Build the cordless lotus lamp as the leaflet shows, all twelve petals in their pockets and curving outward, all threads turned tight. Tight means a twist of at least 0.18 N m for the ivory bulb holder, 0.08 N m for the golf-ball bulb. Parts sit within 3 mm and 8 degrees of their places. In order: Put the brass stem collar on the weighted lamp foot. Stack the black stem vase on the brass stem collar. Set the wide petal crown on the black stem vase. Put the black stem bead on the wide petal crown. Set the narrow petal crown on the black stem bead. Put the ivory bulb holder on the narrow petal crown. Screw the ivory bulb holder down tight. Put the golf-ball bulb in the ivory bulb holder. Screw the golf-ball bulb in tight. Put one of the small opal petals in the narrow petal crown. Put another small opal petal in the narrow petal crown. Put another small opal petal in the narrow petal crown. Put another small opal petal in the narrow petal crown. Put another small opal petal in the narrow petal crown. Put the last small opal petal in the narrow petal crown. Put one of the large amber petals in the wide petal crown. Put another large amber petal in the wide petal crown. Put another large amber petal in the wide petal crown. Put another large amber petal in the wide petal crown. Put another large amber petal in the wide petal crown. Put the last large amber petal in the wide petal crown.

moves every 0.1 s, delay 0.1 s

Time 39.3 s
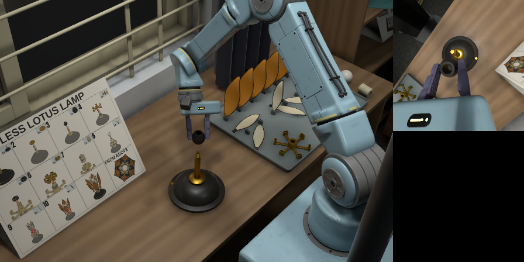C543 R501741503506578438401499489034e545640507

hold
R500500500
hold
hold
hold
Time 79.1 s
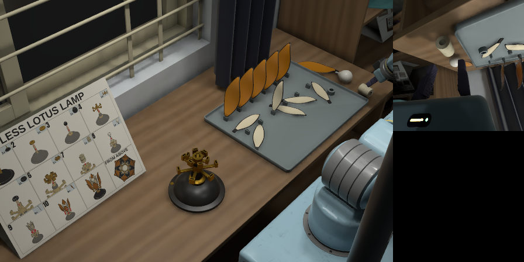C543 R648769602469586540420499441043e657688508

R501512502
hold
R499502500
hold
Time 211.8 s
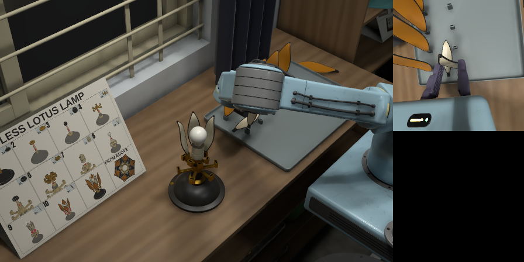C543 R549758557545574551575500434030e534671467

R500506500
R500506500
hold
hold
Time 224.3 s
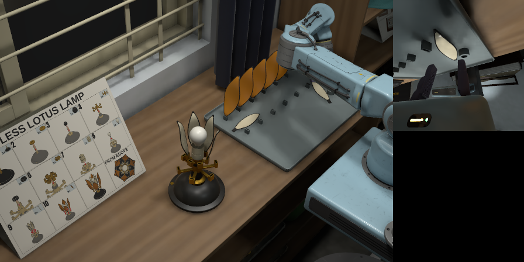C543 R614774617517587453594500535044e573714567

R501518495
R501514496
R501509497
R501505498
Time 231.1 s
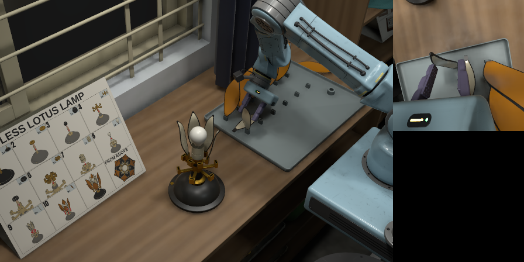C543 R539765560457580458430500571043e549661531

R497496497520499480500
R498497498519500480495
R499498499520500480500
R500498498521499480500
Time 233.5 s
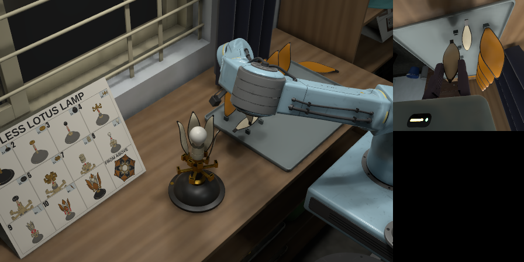C543 R539749552519596522425500566028e535669465

R501475448498481501500
R498478446498481501500
R494480445498481501500
R491482446498481501500
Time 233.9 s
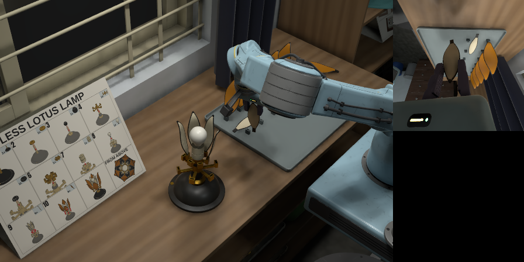C543 R540737530511597523410500544028e549653446

R487483446499481501500
R482484448500481501500e537488464
R476486450500481501500e532493469
R471487452500481501500e527495476
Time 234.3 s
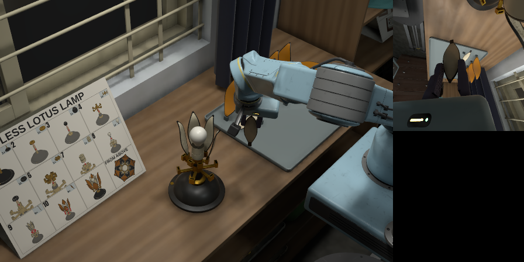C543 R534729506503597524401499516028e567644428

R464487456500481501500e519497483
R459489463500482501500e509501491
R457492474500485501500
R459495486501488501500
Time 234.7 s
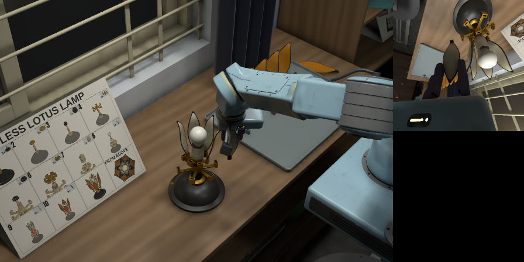C543 R519724486495597524401498487028e575643421

R468501500501493501500
R480506510500497501500
R489507513
R496506511
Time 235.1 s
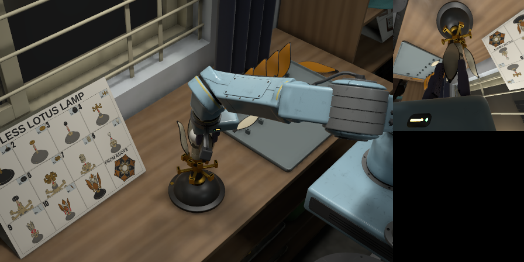C543 R505724484491597524403497475028e569646424

R499503505
hold
R500500500
hold
hold
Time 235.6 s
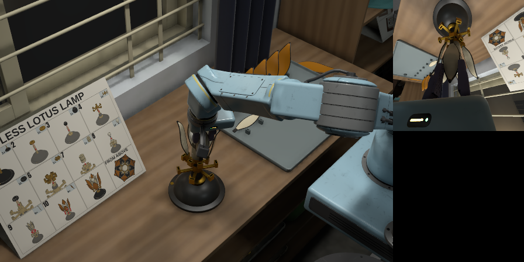C543 R504725487491597524403497475028e567647425

hold
R500501500
R500502499
R500502499501500500500
R499502499
R499503499
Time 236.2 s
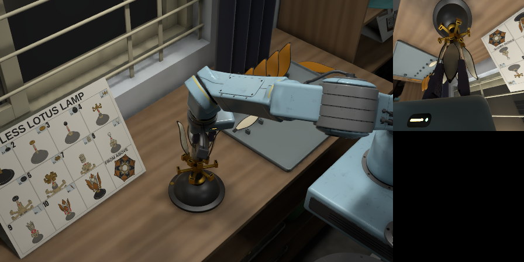C543 R504726487491597524403497475028e567647425

R500504500
R500504500
R500505500
R500505500
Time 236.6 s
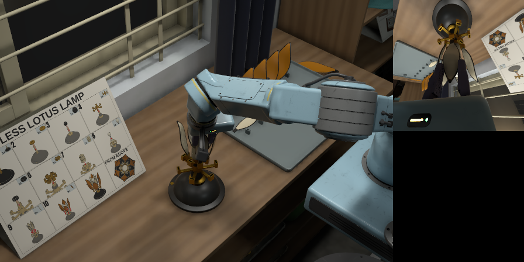C543 R504728487491596525403497475028e566648425

R500505500
R500505500
R500505500
R500503500
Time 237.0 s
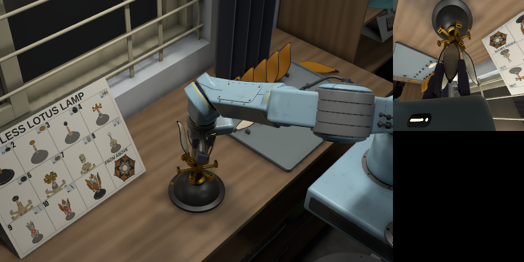C543 R503730487491596525403497475028e565649425

hold
hold
R500501500500500500510
R499501500500500500504
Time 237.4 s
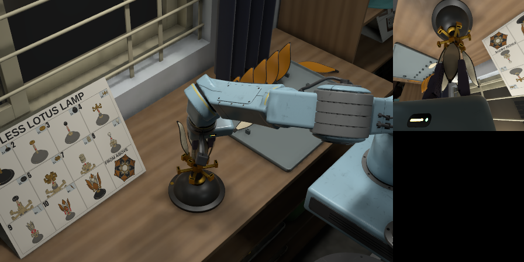C543 R503731487491596525403497475028e565650425

R499500500
hold
hold
hold
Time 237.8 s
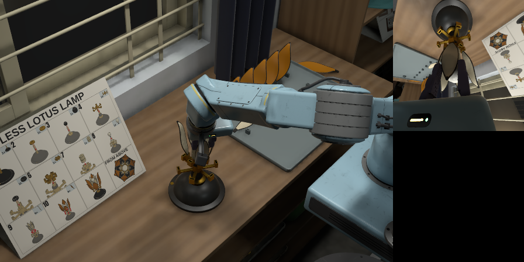C543 R503731487491596525403497475032e565650425

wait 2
R501493498
R501486497e507496496
R502477497
R502472500500499499487
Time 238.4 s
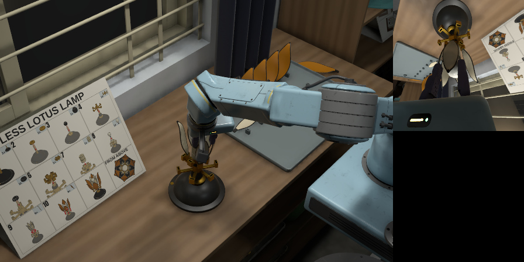C543 R504727486491596525403497475032e566649424

R503474514500494498500
R503482530500487497500
R505493545499478494500
R508501552498469491500
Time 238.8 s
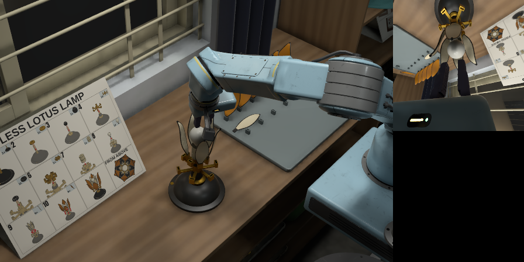C543 R505717495491597523408501461019e568640430

R511510555498465491500e485478559
R513517554498464492500e485485558
R515523550498464492500
R516527547498464493500
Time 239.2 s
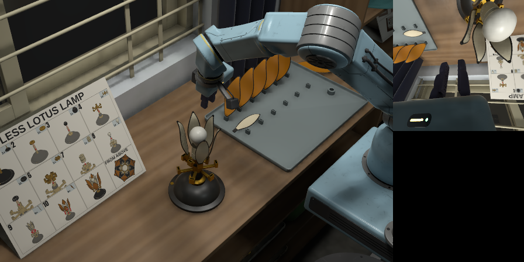C543 R510723519494598516441510420019e562631456

R518531544498464494500
R519534541497465494500
R521537539497464495500
R522539536497464496500e495512558
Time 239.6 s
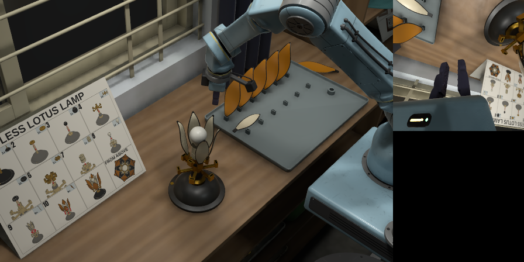C543 R518737538497599510494509401019e556630482

R523540533497464496500e497515557
R523543531496464497500e499518560
R524543527496466498500
R522542522497471499500
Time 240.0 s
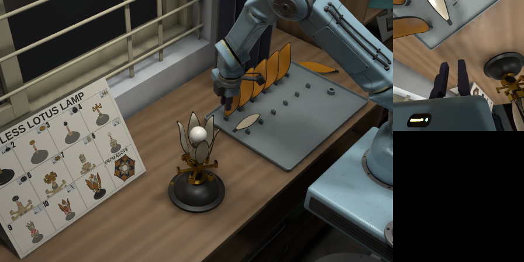C543 R528756553499600503547503412019e555637509

R517537515498481499500
R512532510499491500500
R505522504500497500500
R502513501
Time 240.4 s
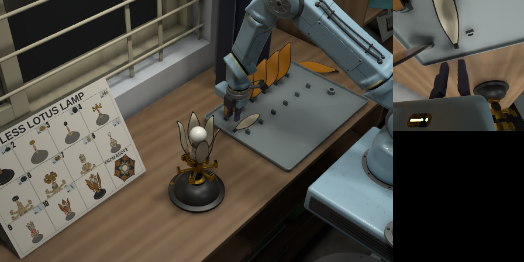C543 R535771559500600500567500426019e555647527

R500506499
hold
hold
R500500500
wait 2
R501504500
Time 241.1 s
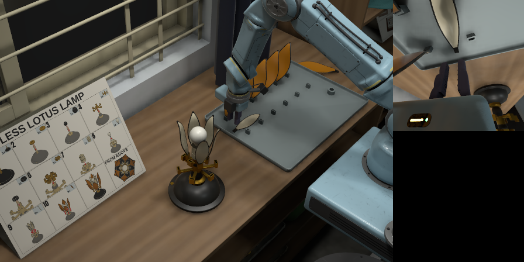C543 R535774559500600500568500426019e554649529

R501509500
R501514499
R501517499
R501516500
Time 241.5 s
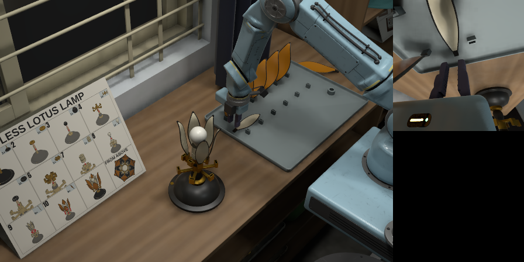C543 R535777558500600500568500426019e554652530

R501514500
R500510500
R500506500
hold
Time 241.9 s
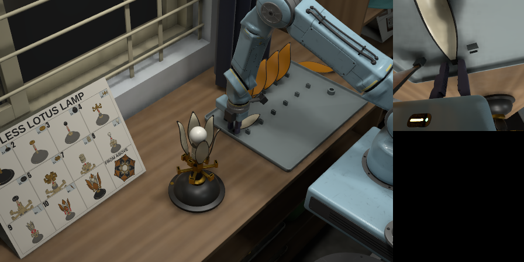C543 R536784558501600500568500426019e552657533

hold
R500500500500500501495
hold
R500500501
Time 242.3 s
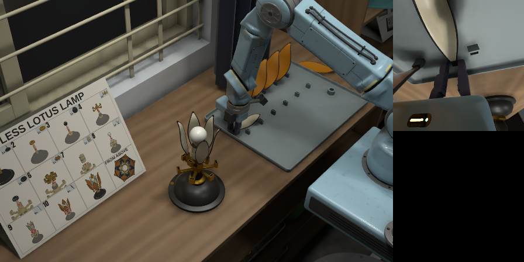C543 R536784558500600500568500426018e553657534

hold
hold
R500500500500500500486
hold
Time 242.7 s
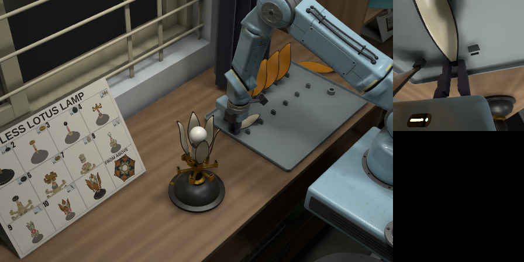C543 R536784559500600500568500426014e553657534

R499500500
hold
hold
hold
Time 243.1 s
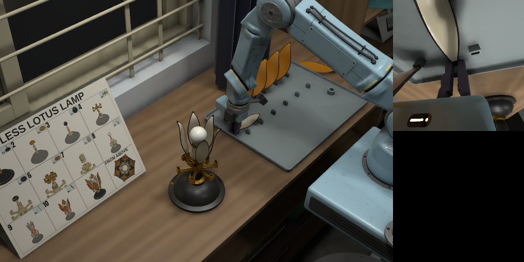C543 R535784559499600500568500426009e553657534

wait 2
R500492500
R500482500500501499500
R502467500499507499500e505475482
R504455499499514500500e510466477
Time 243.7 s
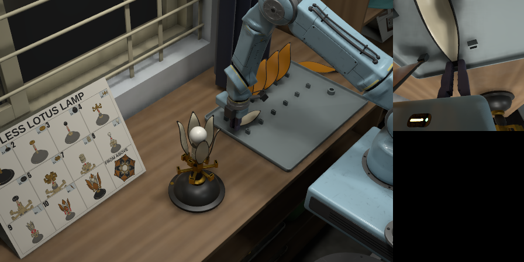C543 R535778559500600500566500425009e553654532

R510453497499519500500e513464477
R515462496498520499500e513470481
R520481495498519499500e511481492
R525502494499517500500e507494504
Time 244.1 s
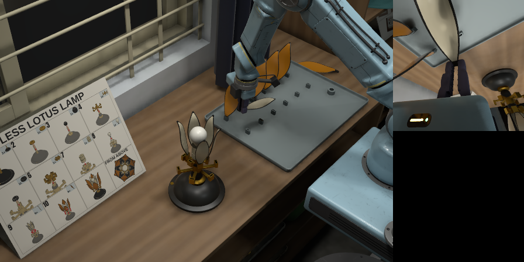C543 R540760557499600498542499409009e559639523

R526523494499519500500e503509518
R526537494498522499500
R521539495498520499500
R514533497499514499500
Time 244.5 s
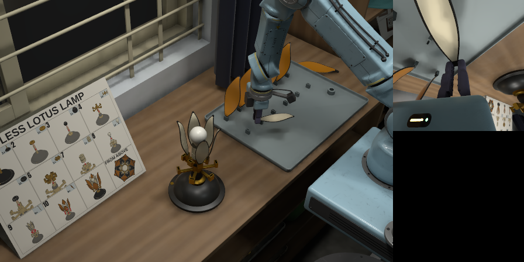C543 R552772555500600496513496401009e561642530

R507524498500507500500
R502517499
R501513500
R500510500
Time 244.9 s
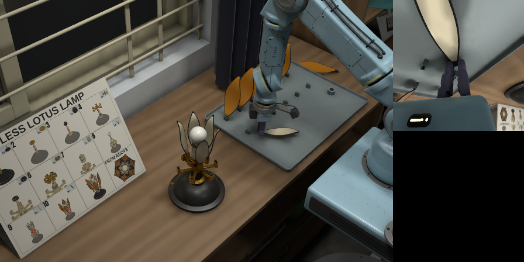C543 R555782554499600496504496400009e562650540

hold
R499501500500500500500
hold
hold
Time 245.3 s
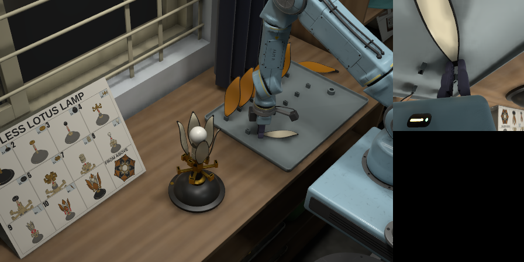C543 R554784554499600496503496400009e562653542

R500500500500500500510
hold
hold
hold
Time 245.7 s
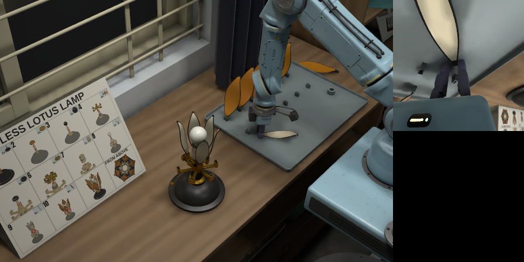C543 R554784554499600496503496400019e562653542

R500500499
hold
R500500499
R500500499
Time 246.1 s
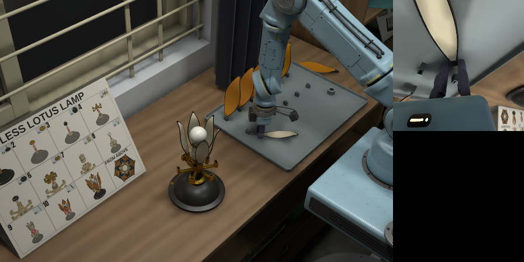C543 R554784554499600496503496400019e562653542

hold
hold
hold
hold
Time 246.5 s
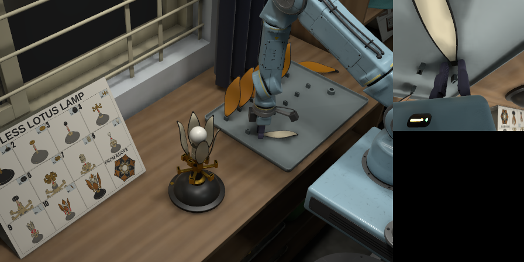C543 R554784554499600496503496400019e562652542

hold
R500494500
R501486500
R501478501
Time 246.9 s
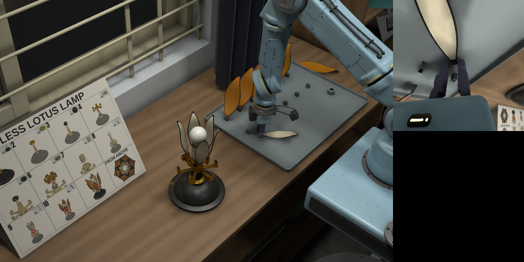C543 R554782554499600495503496400019e562652541

R502475501500500501525
R506481499500500504500e517481501
R511489499500500506500e532486521
R513492499500500507500e545490534
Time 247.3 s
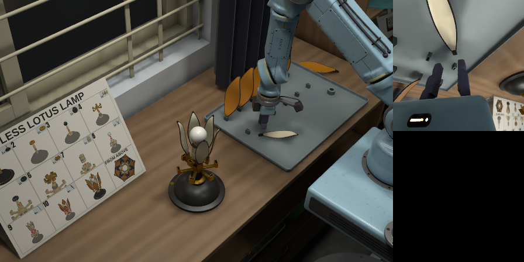C543 R556773553495600496504496400038e566643538

R513493498501500508500
R513494498501500508500
R514495499501500508500
R514496498501500508500
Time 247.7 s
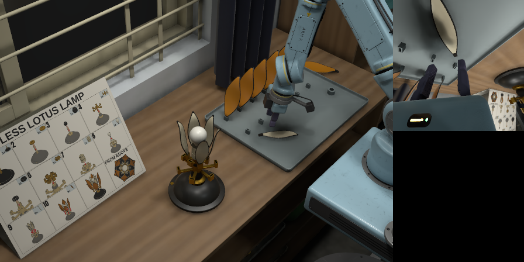C543 R562770553484599497504498400044e587640554

R513496498500500508500
R513497498500500509500e548511522
R514500498501500508500
R514505498501500507500
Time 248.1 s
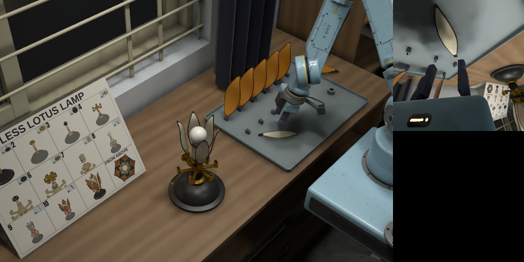C543 R568769552472596498505499400044e610644566

R509509499500501505500
R504511499500501503500
R501509499500500501500
hold
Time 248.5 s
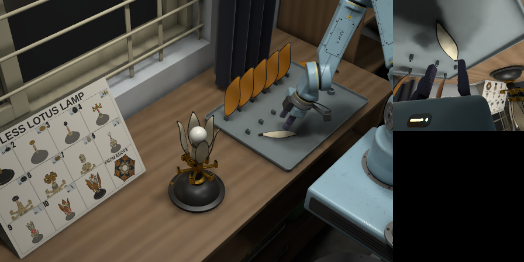C543 R572773551466594499504500400044e622653573

hold
hold
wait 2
R499504500
R498509500
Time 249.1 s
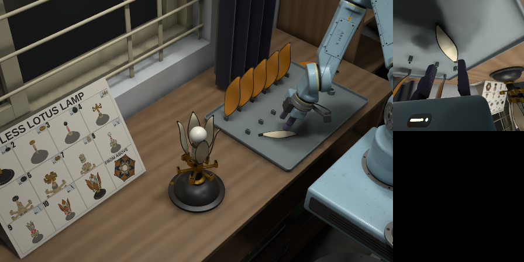C543 R572773551466594499504500400044e622654574

R497515500
R497518500500500499500
R497518500
R498514500
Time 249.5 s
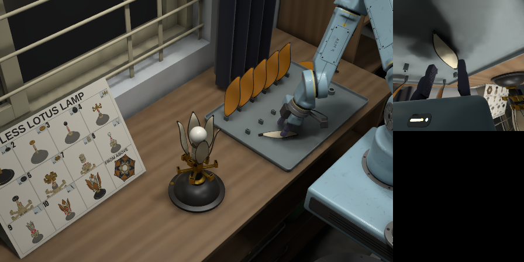C543 R571780551467594498505500400044e620660577

R499510500
R499505500
R499502500
hold
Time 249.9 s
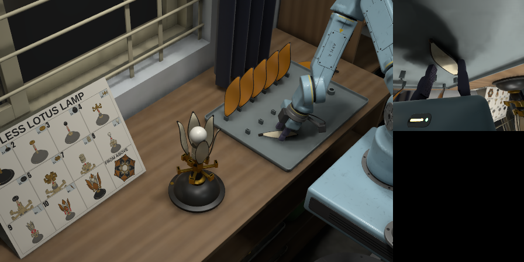C543 R570784551467594499504500400044e619665579

R500501500500501500495
hold
R500500500500500500500
hold
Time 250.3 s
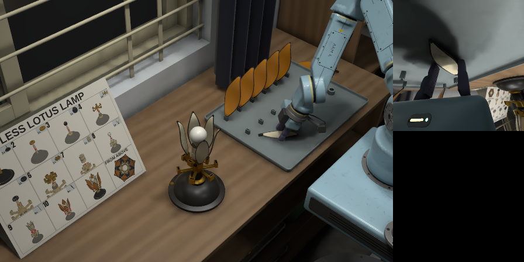C543 R570784551467594499504500400039e619666579

hold
R500501501500500500461
hold
hold
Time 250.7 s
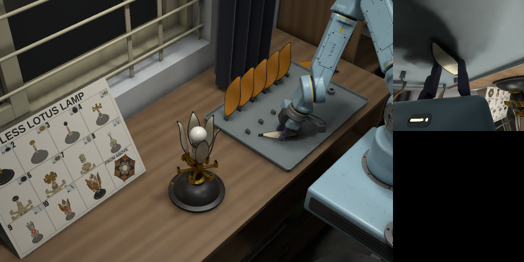C543 R570784551467594499504500400033e619666579

hold
hold
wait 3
R500494501
R499486501499502500500
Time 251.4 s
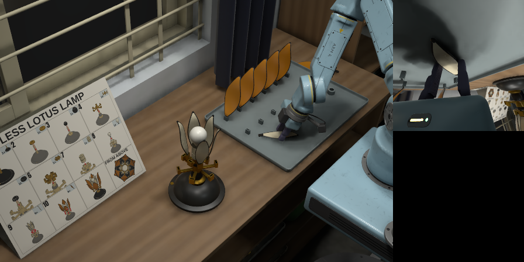C543 R570784551467594499504500400032e619666579

R495480501492511502500
R490477502484521503500
R487480504478528503500
R485483504474531502500
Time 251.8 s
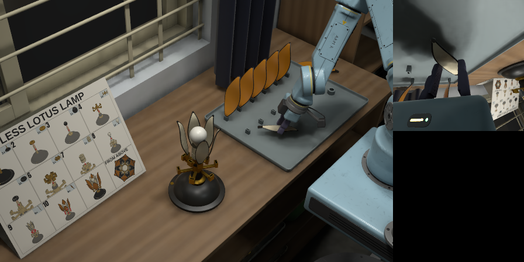C543 R568776552464593493487488402032e622658576

R484486504472532500500
R483486505471532498500
R483487505471530497500
R483487505470529495500
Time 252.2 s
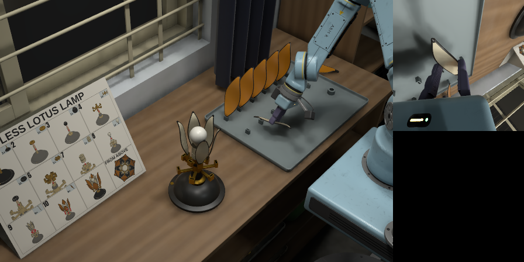C543 R561769554456586475444452433032e620652573

R482487505469529493500
R482488505469527492500
R482488506468526490500
R482489505467525488500
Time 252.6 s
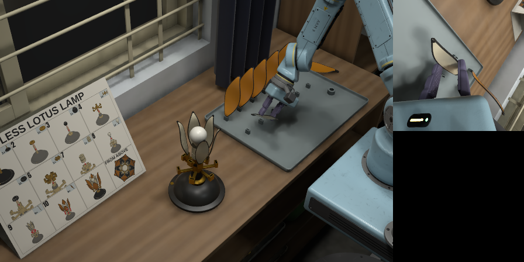C543 R553763556449576458420441490032e605648567

R481490505466524486500
R482490506466523486500
R482492506469519486500
R484495505472516486500
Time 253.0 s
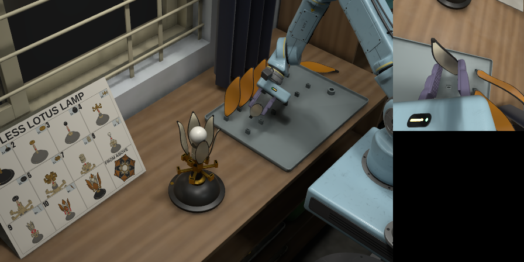C543 R545758559445561443417468545032e595652566

R486503504479511489500
R490509504487507493500
R494512502493504497500
R498511500
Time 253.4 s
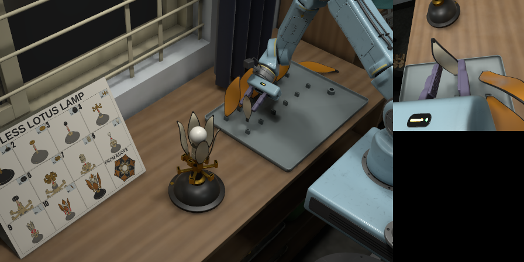C543 R539759561444551435424500565032e589659567

R500507500
hold
hold
hold
